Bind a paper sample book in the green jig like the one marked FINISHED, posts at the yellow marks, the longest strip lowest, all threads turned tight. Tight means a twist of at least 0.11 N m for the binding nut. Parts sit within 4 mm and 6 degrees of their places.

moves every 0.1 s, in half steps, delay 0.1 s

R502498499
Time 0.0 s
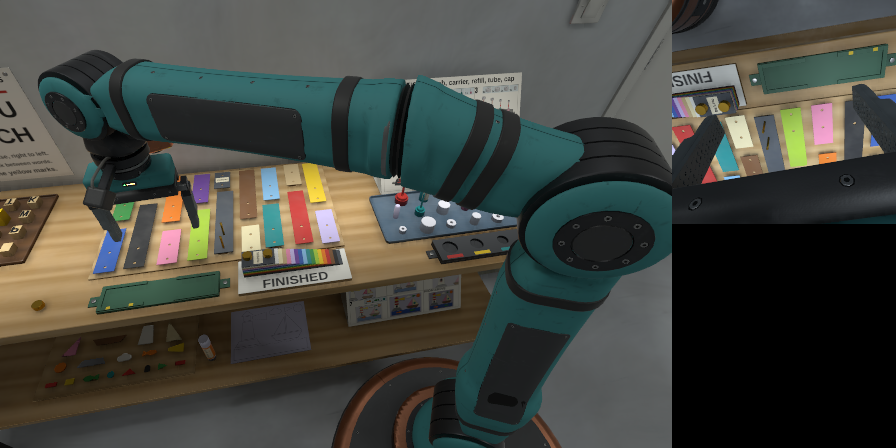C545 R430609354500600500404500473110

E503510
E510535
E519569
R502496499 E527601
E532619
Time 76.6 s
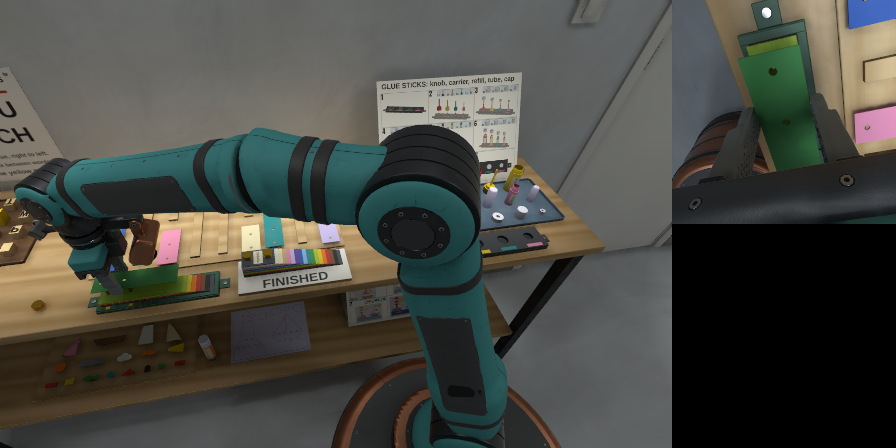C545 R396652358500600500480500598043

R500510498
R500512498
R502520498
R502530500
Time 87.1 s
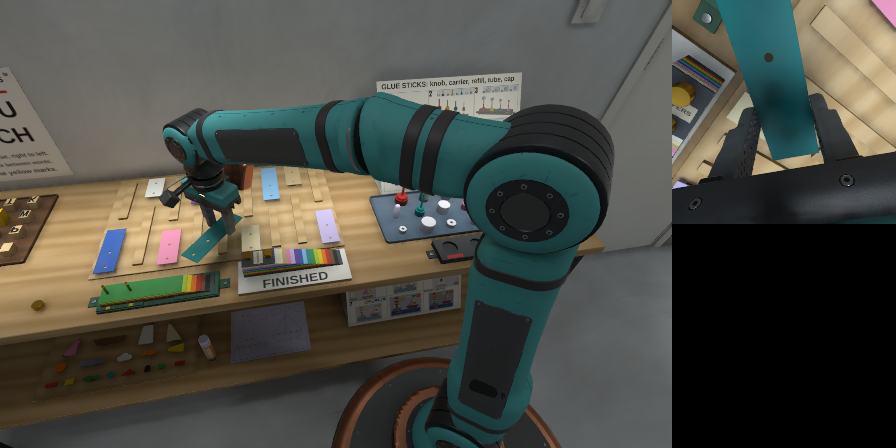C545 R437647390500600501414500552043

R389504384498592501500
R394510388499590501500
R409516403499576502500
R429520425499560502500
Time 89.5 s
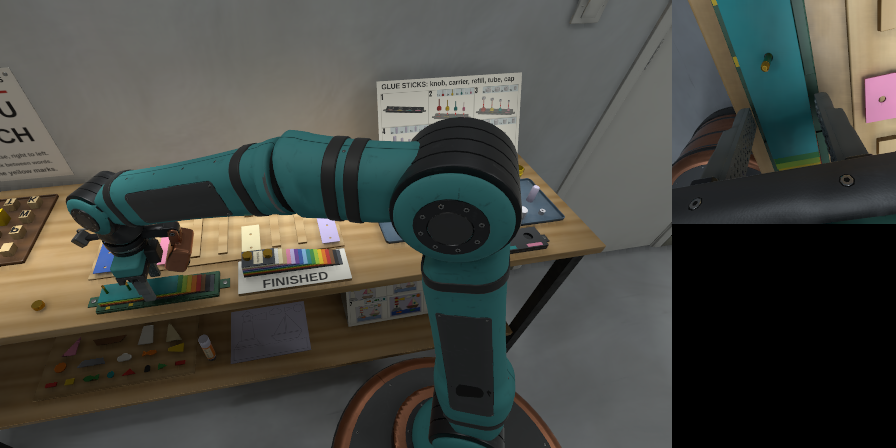C545 R409660361500600499481501598051

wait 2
R502478498
R506458503502498500500
R517440526502486500500
R532438553500472498503
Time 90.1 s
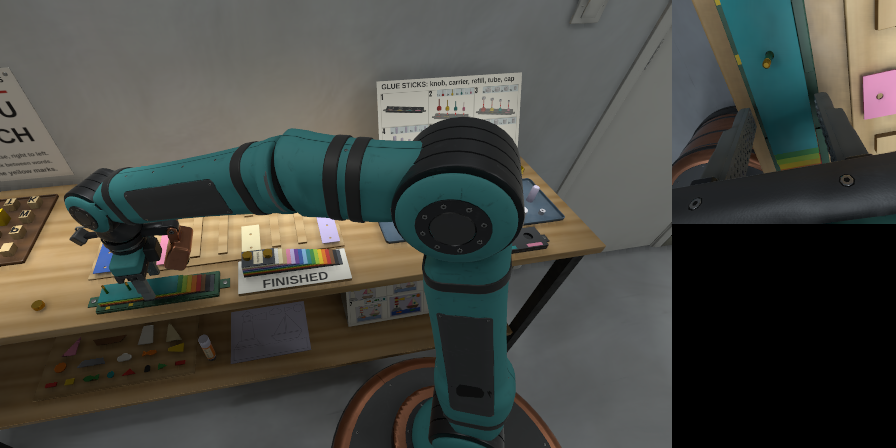C545 R409657361500600500481501598051

R552448589500454498500
R566464611501442496500
R574476624503436497500
R576486628503434497500
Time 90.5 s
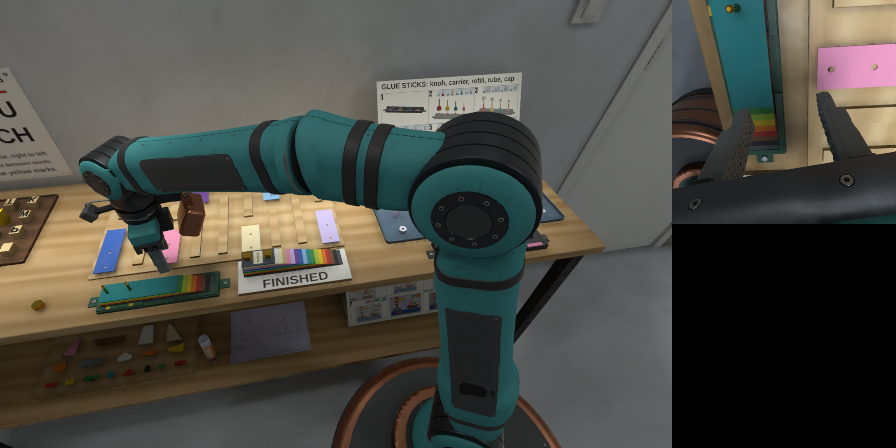C545 R416648374501600500459501591054

R575490630504432498500
R577492630504432498500
R577494631505432497500
R578496630506432497500
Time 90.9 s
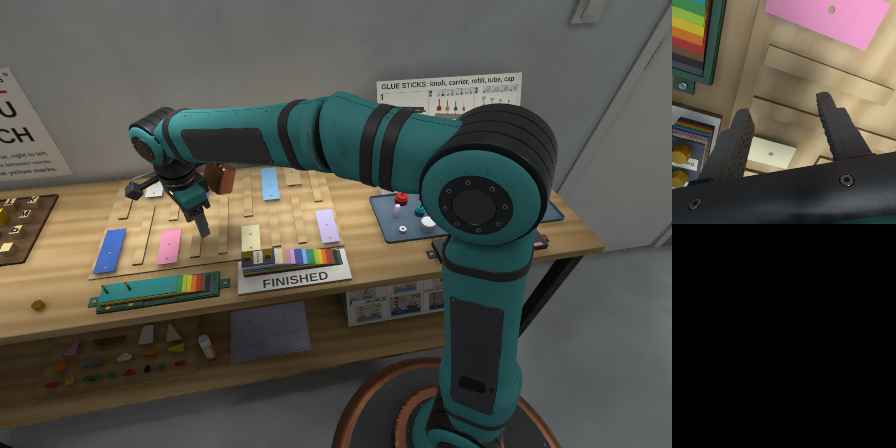C545 R428647396502600502427500568054

R577500630506432498500
R575502630506432499500
R576508630506432499500
R576516628506434498500
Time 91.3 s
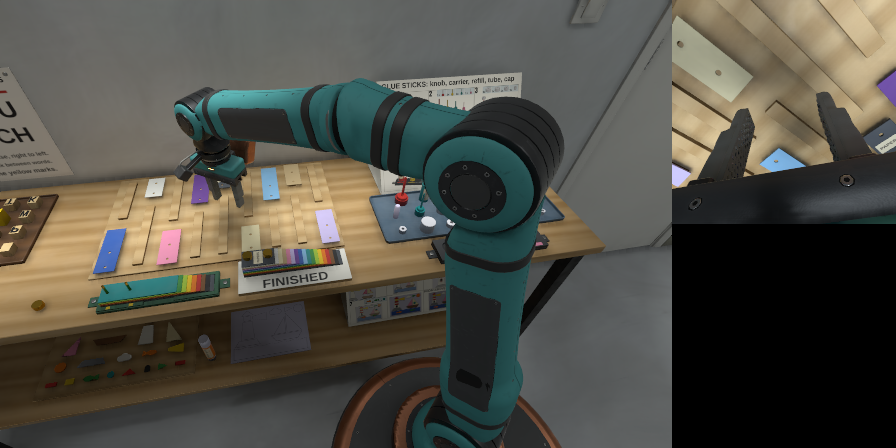C545 R441647418502600505406500534054

R572532624504436499500
R567546613504442499500
R555552593504452502500
R542546567504464500500
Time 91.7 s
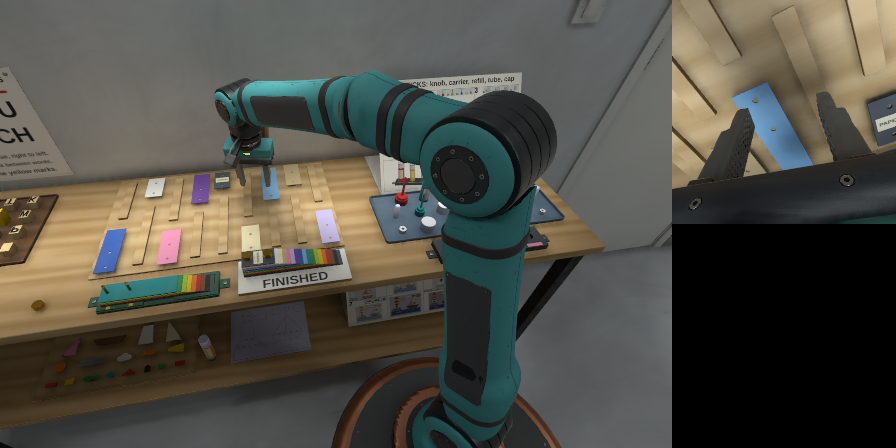C545 R453652439500600507400500497054

R524530539504478500500
R511516518
hold
hold
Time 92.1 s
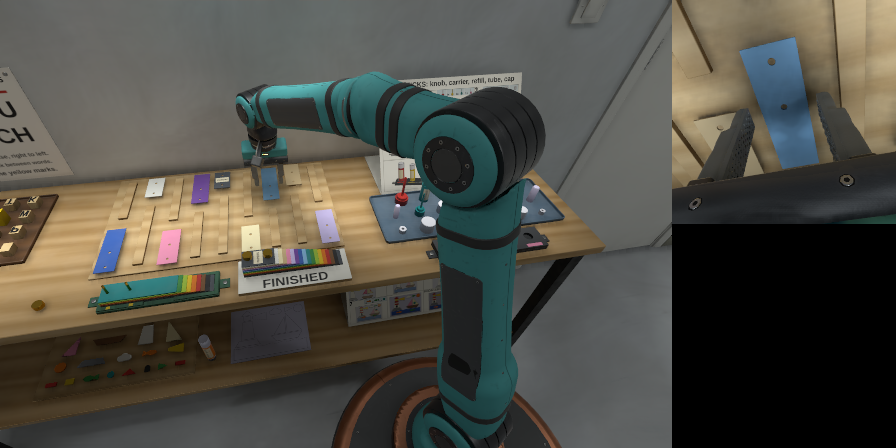C545 R458658448498600508402500480054

hold
R502508500
R502520500
R502526498
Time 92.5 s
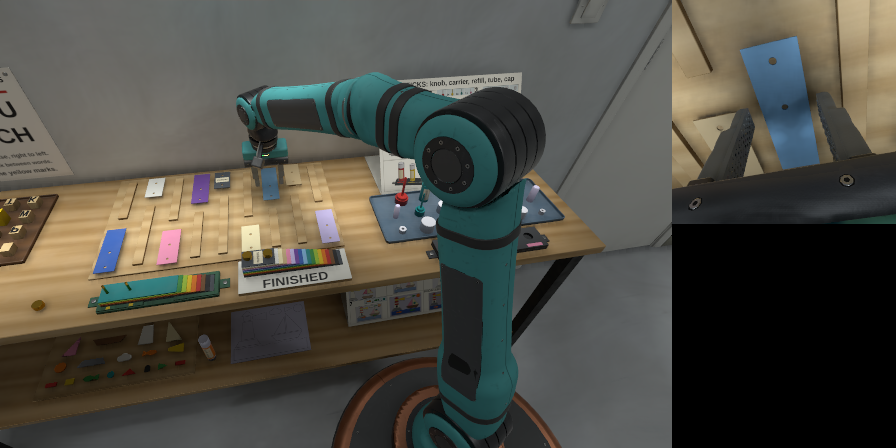C545 R458659448498600509402500480054

R502520498
R502510498
R502502498500500500486
hold
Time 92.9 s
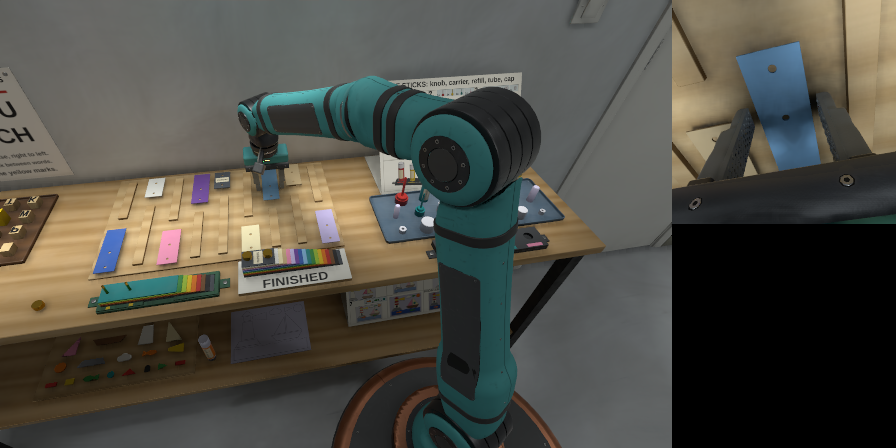C545 R458663448498600509402500480054

hold
hold
hold
R502498500500500500495
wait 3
R496480491500504500500
R488462479500510500500
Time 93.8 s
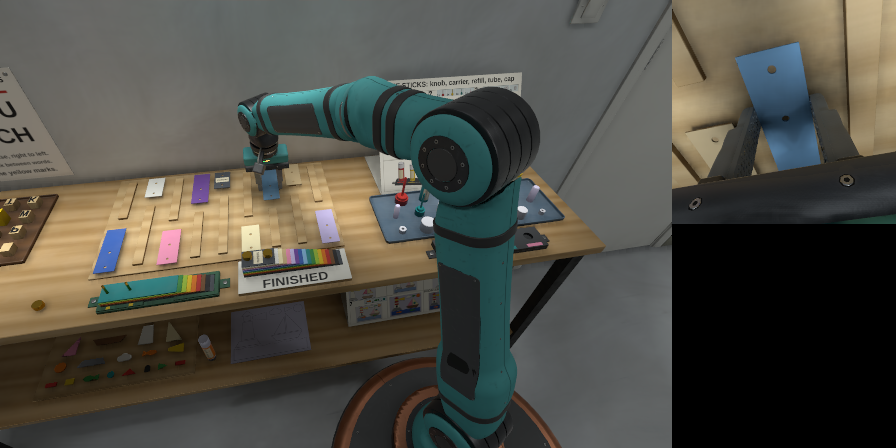C545 R458663449499600509402500480044

R469442451500524500500
R451436422500538500500
R432440399500550502500
R423450385500556502500
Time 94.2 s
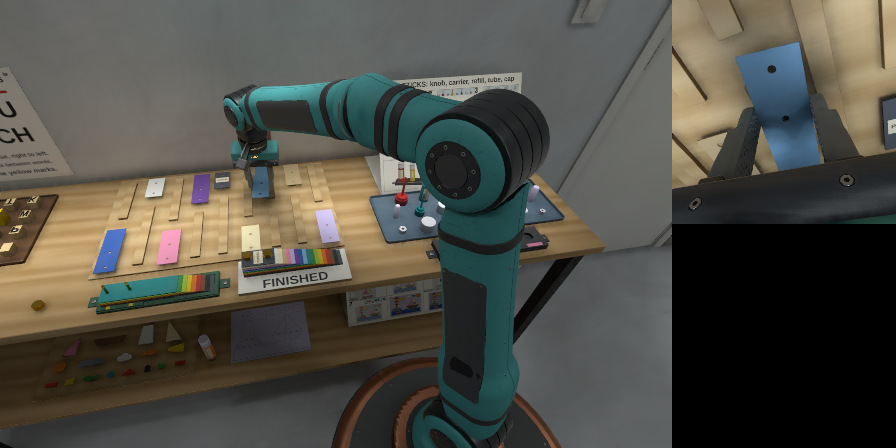C545 R452654440500600509400500495044

R419462379500560500500
R418472376500560500500
R416480374498562500500
R415488374498562501500
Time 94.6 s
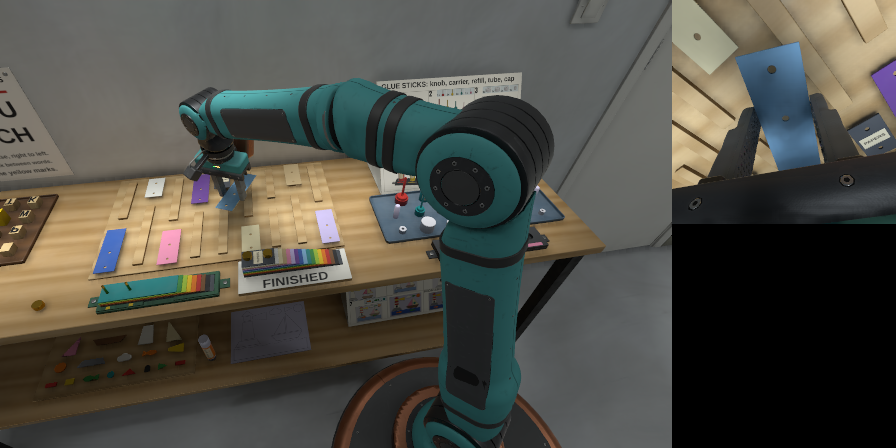C545 R438648420503600509405500530044

R415492373498562501500
R415496372498562501500
R415498374498562501500
R415498374498564501500
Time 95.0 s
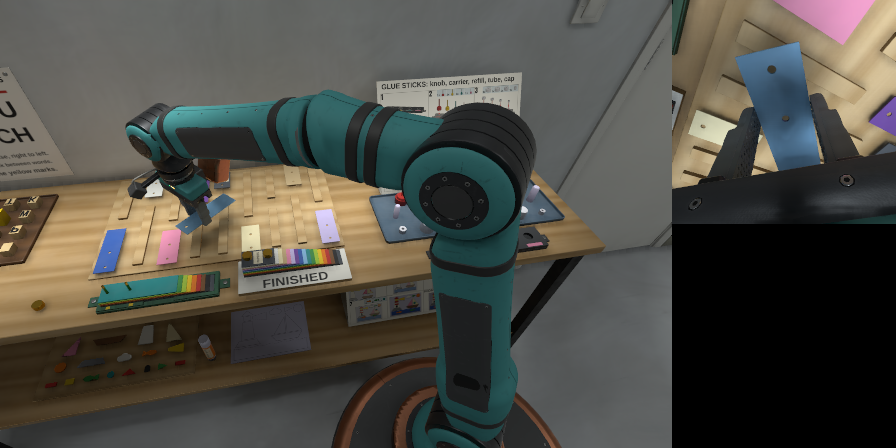C545 R424647398506600508422500563044

R414502373499564501500
R414504373499562501500
R415508374499562502500
R420514379499558502500
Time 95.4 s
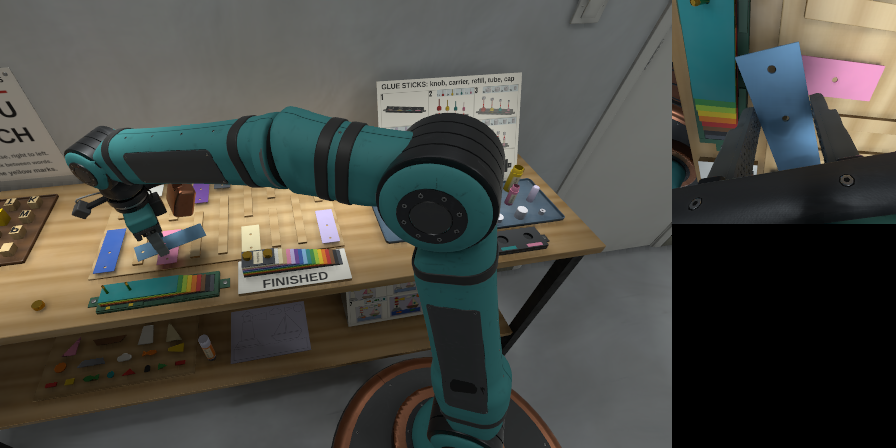C545 R409648377508600505450499587044

R431518397499550502500
R447516418497540501500
R470510450497524501500
R485504478
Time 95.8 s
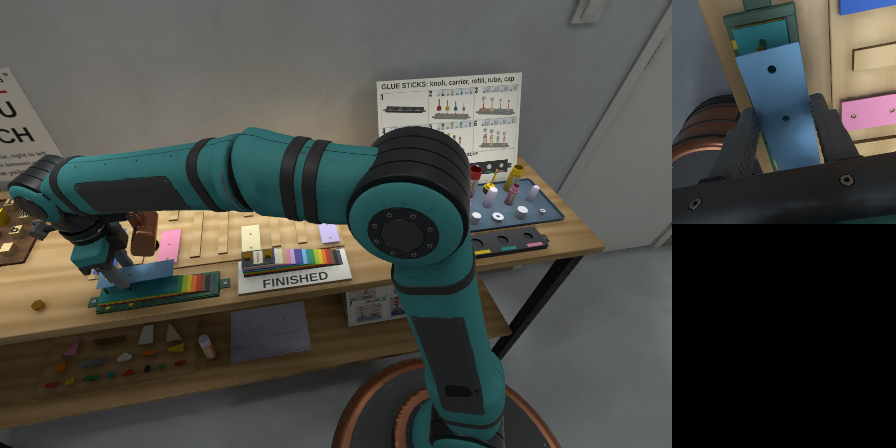C545 R397651360509600503477499597044

hold
hold
hold
hold
hold
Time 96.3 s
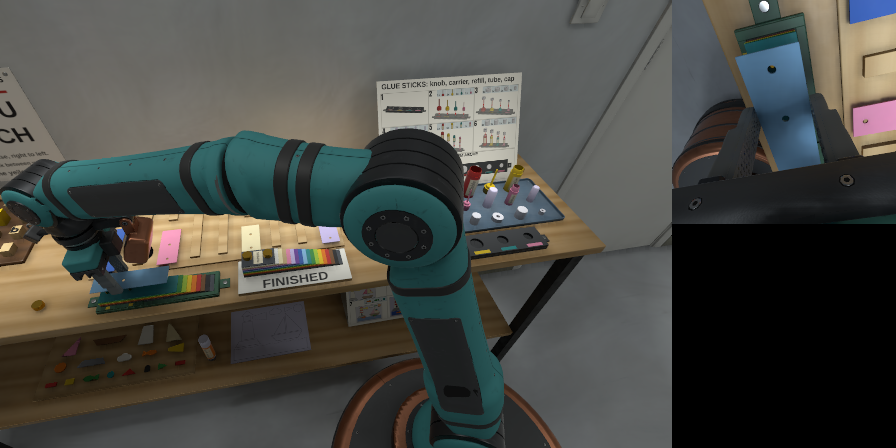C545 R396651358508600502480500598044

R504500499500502500500
R504504499
R504508499
R502512498
R502520498
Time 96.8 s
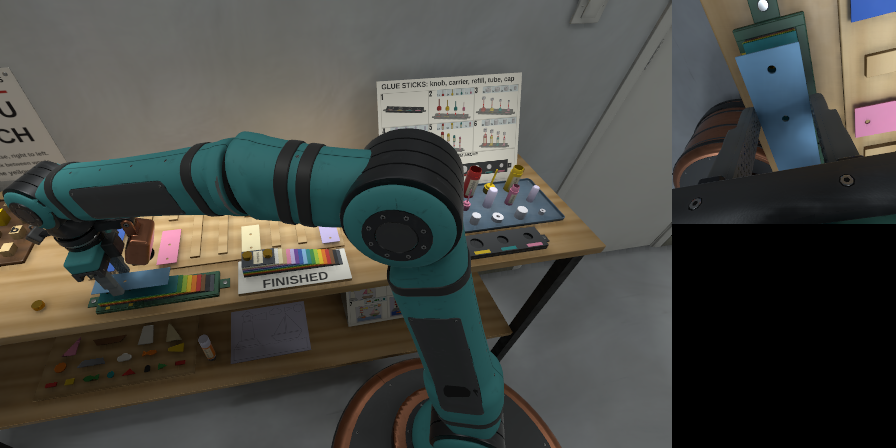C545 R396653358508600502481500598044

R502528498
R502528498
R502524498
hold
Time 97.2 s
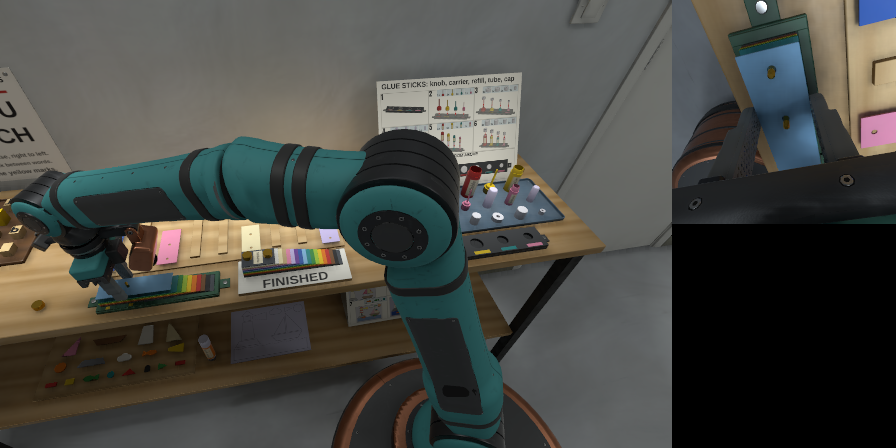C545 R396657358508600502481500598044

R500504500500500500510
R500498500500500500507
hold
R502498498
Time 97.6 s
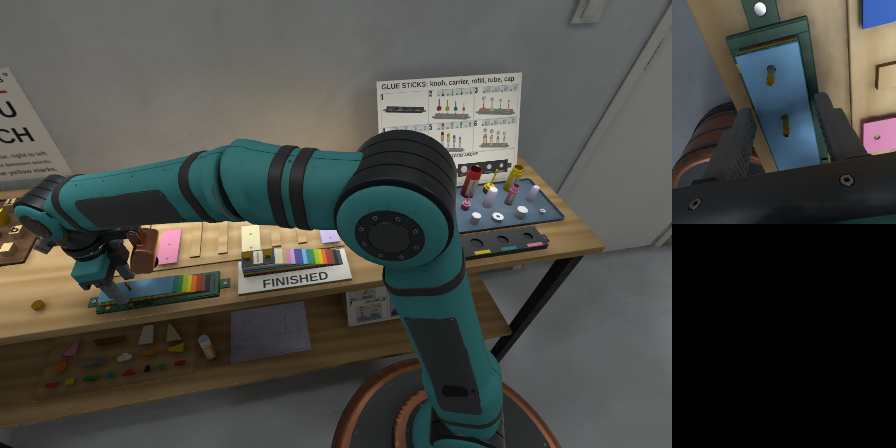C545 R396659359509600502481500598051

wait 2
R502474498
R500452502500494500500
R489436514500472502500
R476438530499444504503
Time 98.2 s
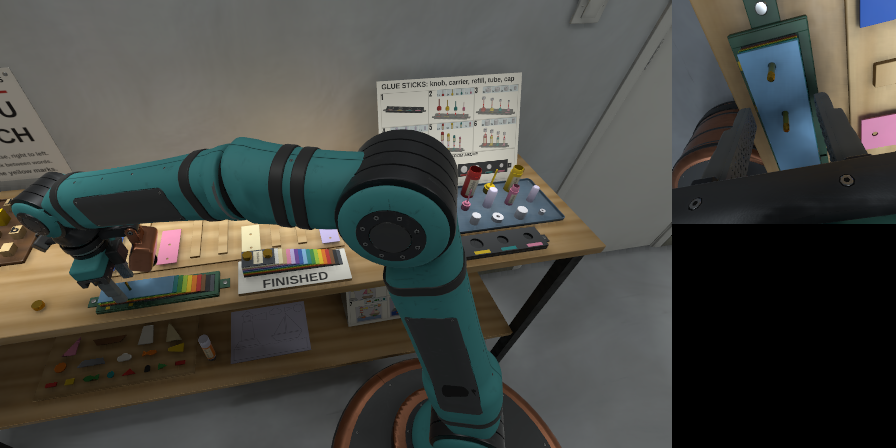C545 R396656359508600502480500598051

R460454544499420504500
R455470550499406504500
R453484555498400504500
R453490555497400505500
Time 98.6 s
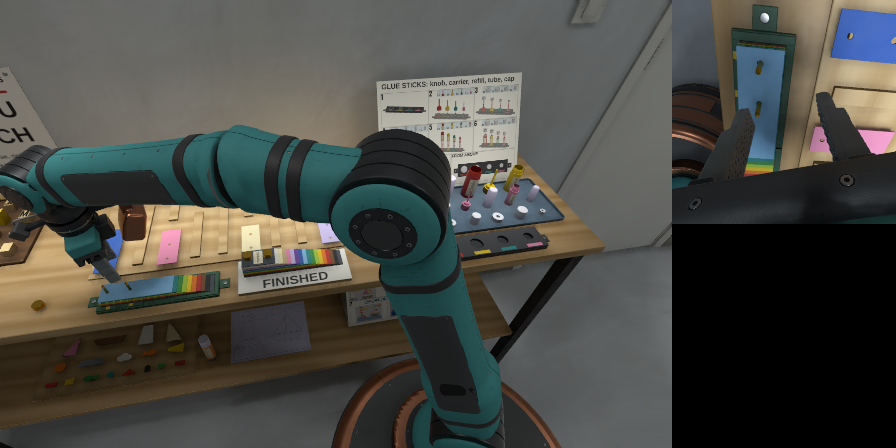C545 R390648365506600503444500583054

R454498555496400504500
R453504553495400504500
R455520554495400503500
R454534552494404502500
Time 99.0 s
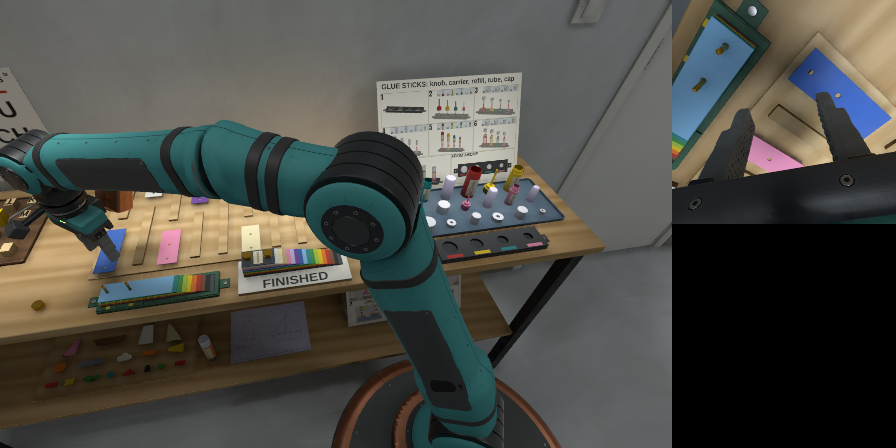C545 R382647374502600503407501537054

R463554543496420501500
R473560532498440500500
R485546519498464502500
R495522507500484502500
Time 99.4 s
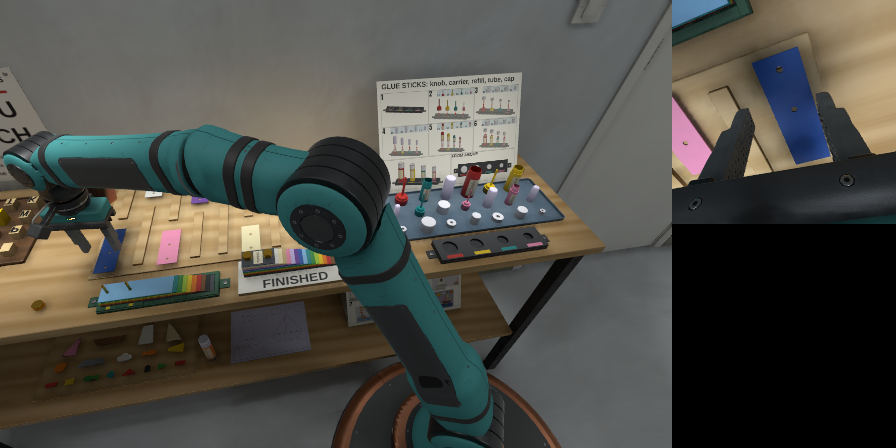C545 R375656382501600500401501487054

hold
hold
hold
R502508498
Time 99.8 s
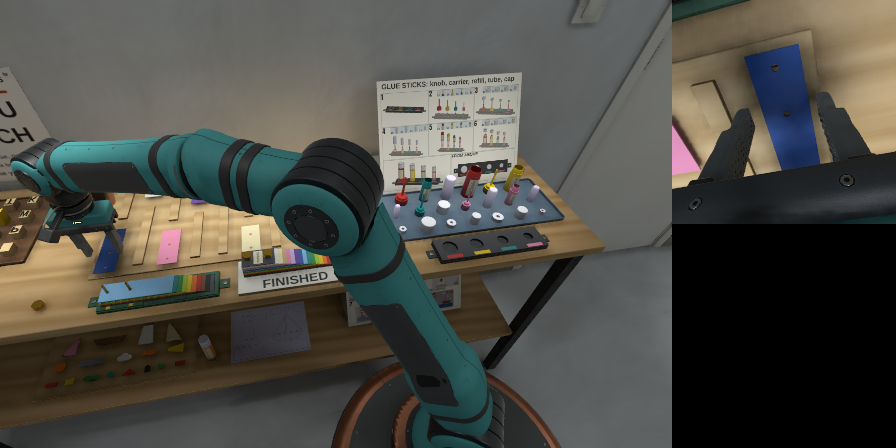C545 R374659383500600500402500480054

R502520498
R502524498
R502520498
R502510498
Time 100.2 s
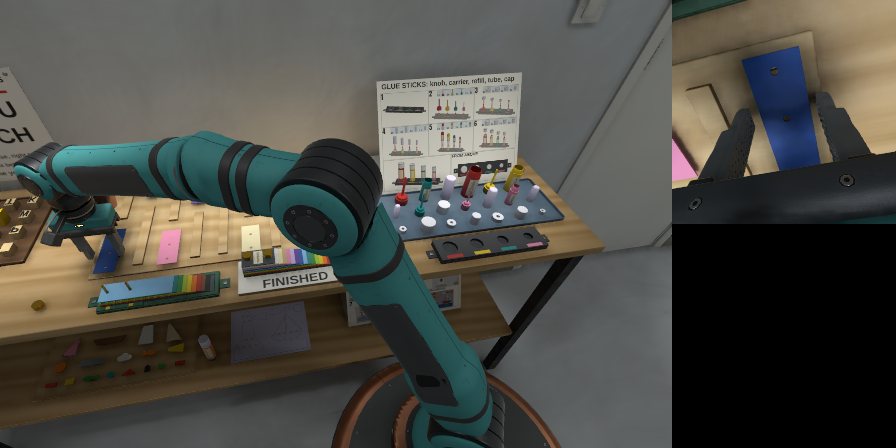C545 R374662383500600500402500480054

R502502498500500500486
hold
hold
hold
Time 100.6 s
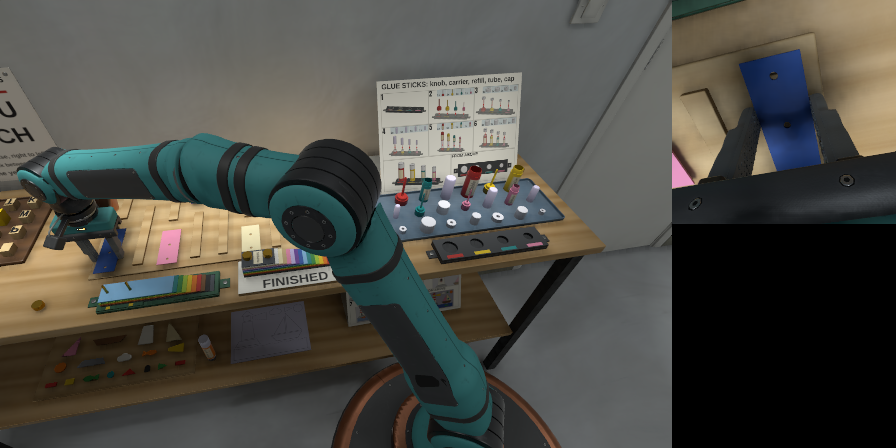C545 R374663383500600500402500480043

hold
R502496498500500500495
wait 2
R503476495500506500500
R508454489500516500500
R521428476500540502500
R533420463500564500500
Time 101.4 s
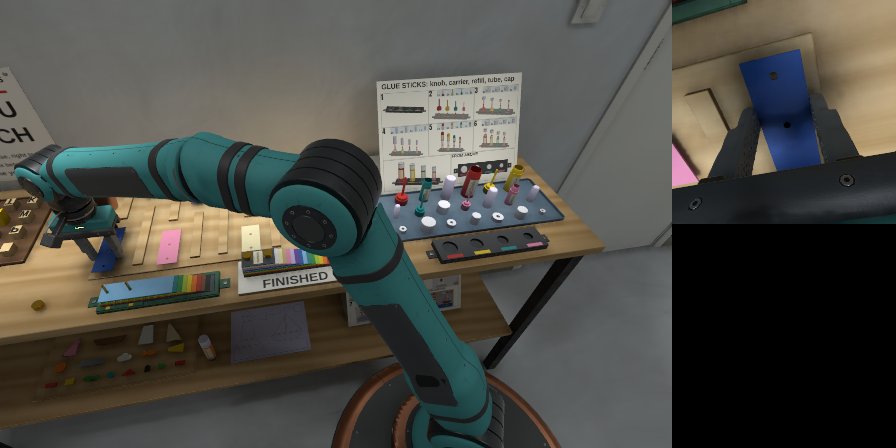C545 R374661383500600500401500484043

R541430452500584500500
R544450448500592500500
R545472446500594500500
R545484446500594500500
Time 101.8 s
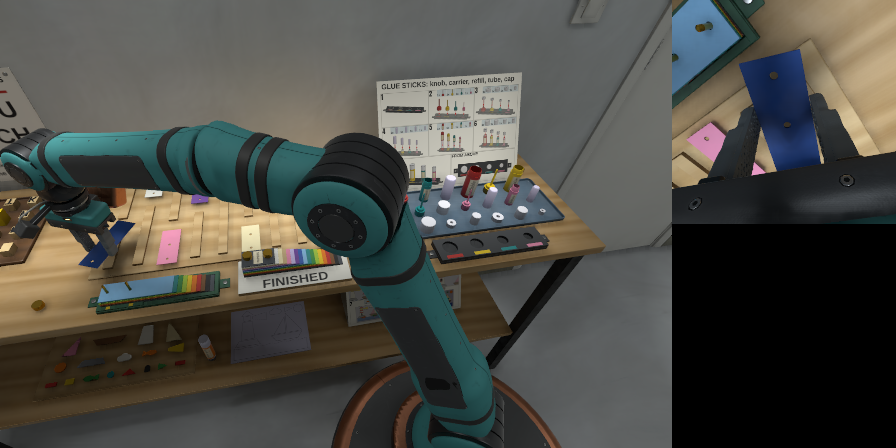C545 R380649376500600500404500527043

R544492446500592500500
R545498447500592500500
R545504448500592500500
R543510450499590499500
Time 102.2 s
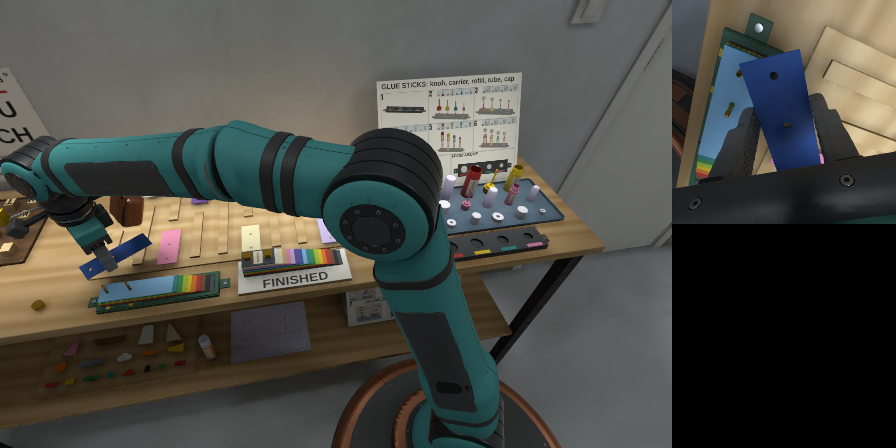C545 R387648367500600501432499573043

R537514458498576499500
R531518466498560499500
R518514479500536500500
R510506488
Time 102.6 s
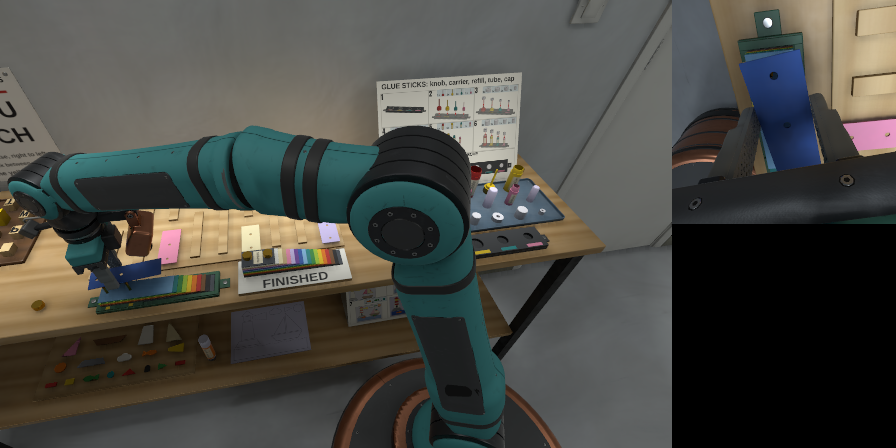C545 R394650359500600500473500596043

hold
hold
hold
R502500498
R502506498
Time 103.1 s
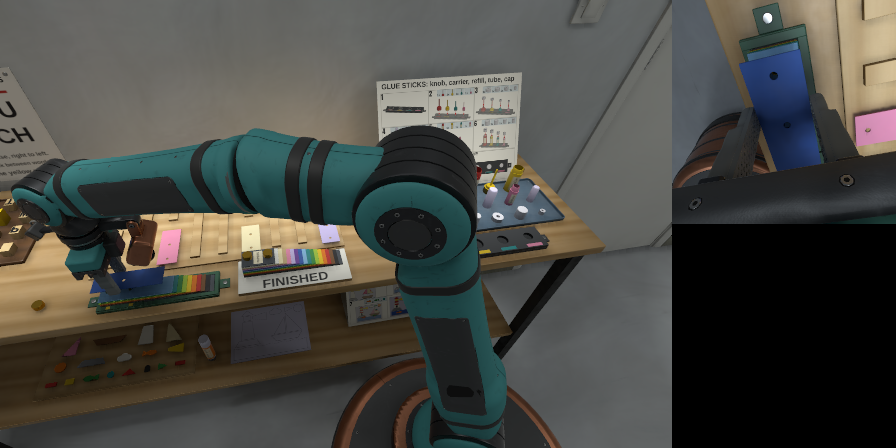C545 R395652358500600500480500598043

R502510498
R502512500
R502518500
R502524500
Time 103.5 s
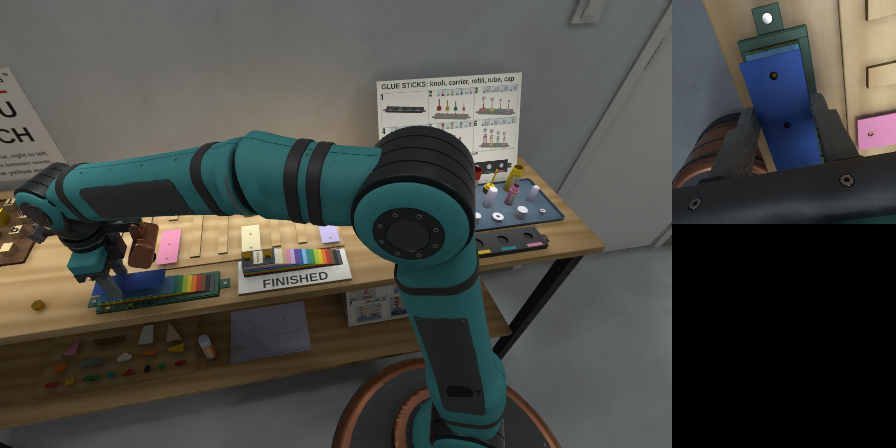C545 R395654358500600500480500598043

R502524498
R502520498
hold
R502504498500502500510
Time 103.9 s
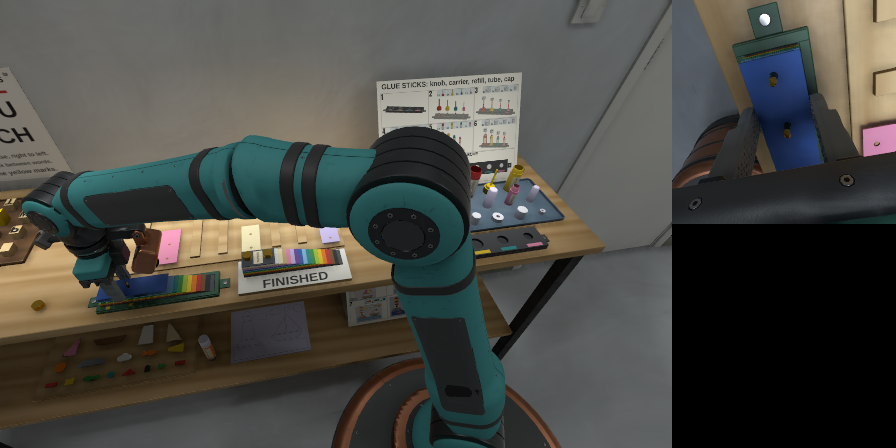C545 R395658358500600500480500598043

R502498498500502500507
hold
hold
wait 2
R502474498
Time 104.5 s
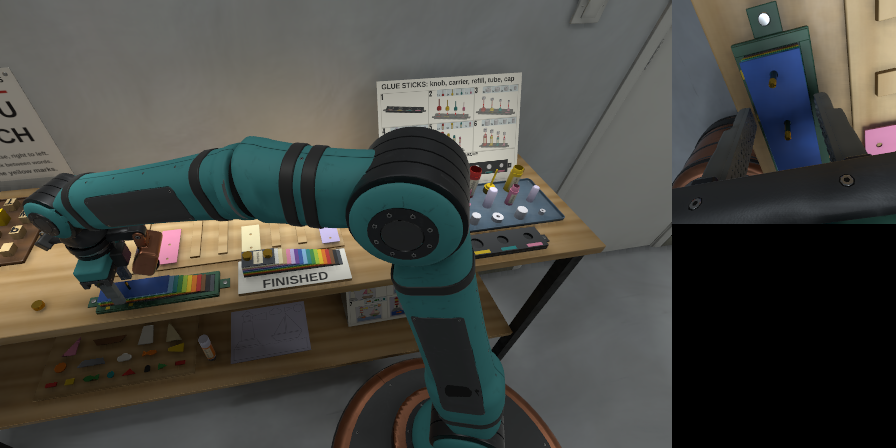C545 R395659358500600500481500598050

R503454507500496500500
R510438541500476498500
R520442584501454496503
R526454625504432493500
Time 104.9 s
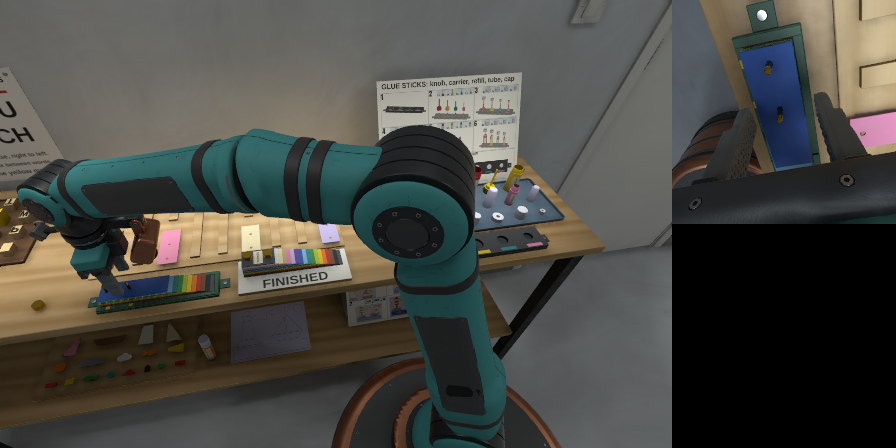C545 R395652361501600500474500597051

R531468648504420493500
R533480656508414492500
R536488660507412492500
R537494661511412493500
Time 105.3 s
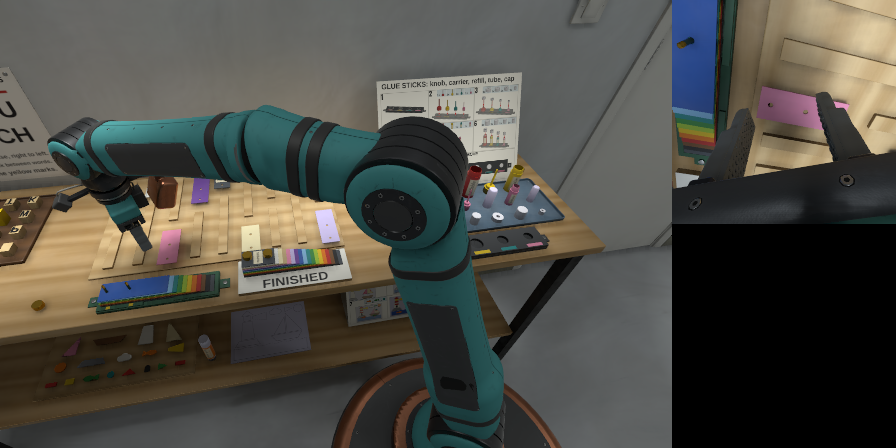C545 R400647386504600503434500575053

R534498663510412493500
R535504662512412496500
R534510660510414497500
R535528654510416498500
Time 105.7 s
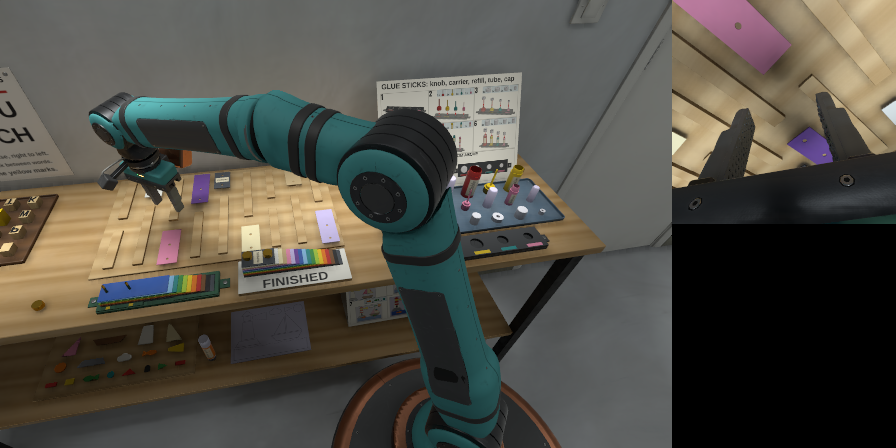C545 R406647414504599510405500532053

R531544643510422499500
R526556616510436501500
R520554586508454502500
R512538549506474502500
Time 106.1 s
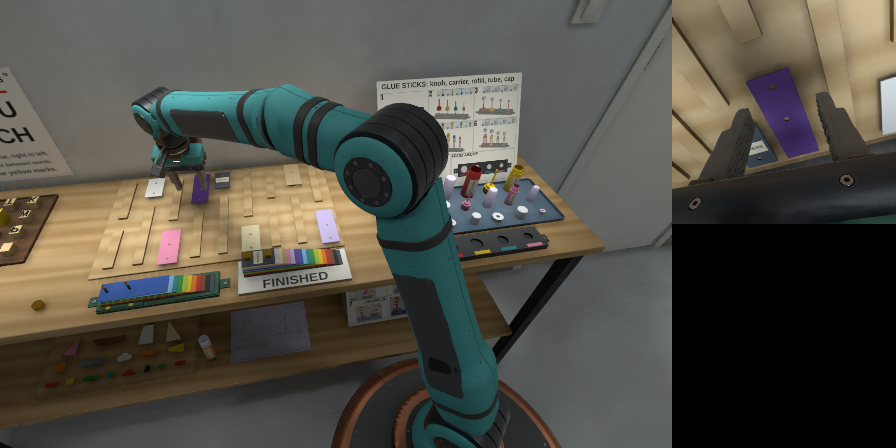C545 R410654437499599516401500489053

hold
R503502505502496500500
hold
hold
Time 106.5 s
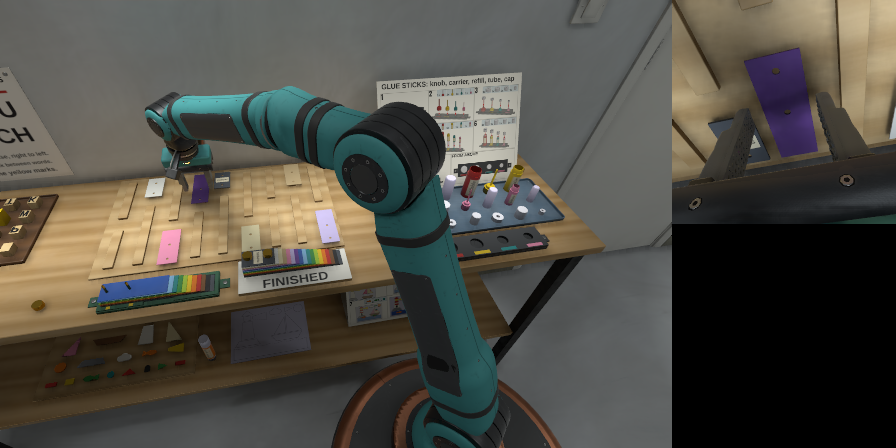C545 R411658441497598517402500480053

R502510500
R502520502
R502526502
R500522500
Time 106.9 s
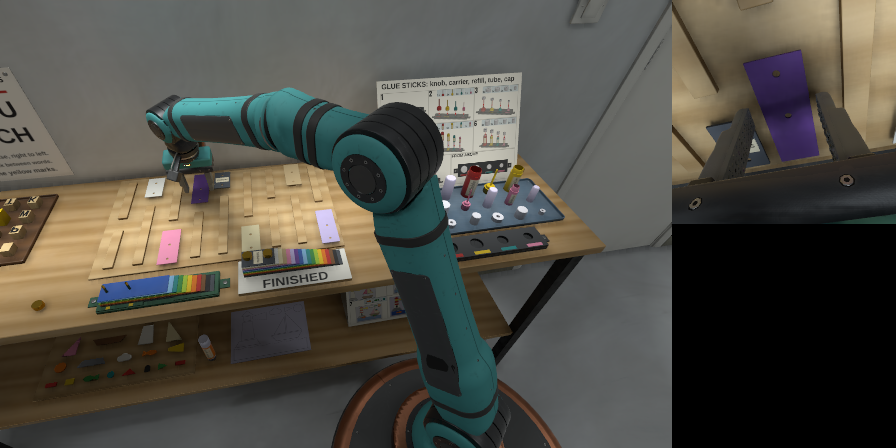C545 R411660442497598517402500480053

hold
R502504498500500502486
hold
hold
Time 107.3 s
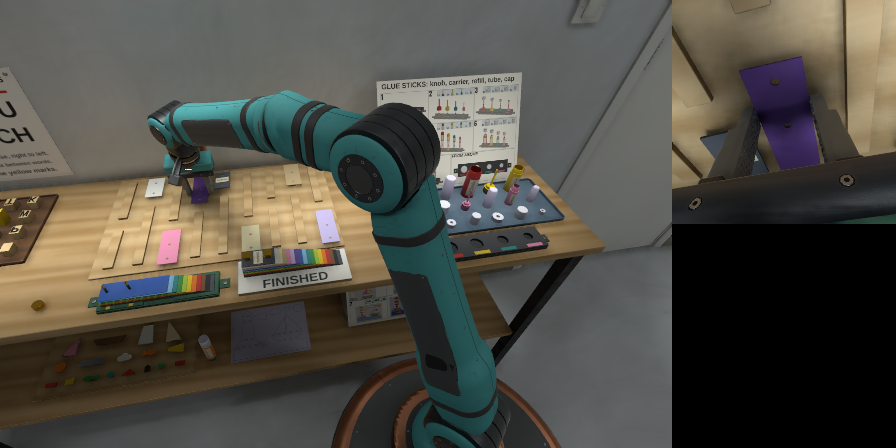C545 R411663442497598517402500480043

hold
R500496498500500500495
hold
hold
R502478492500504500500
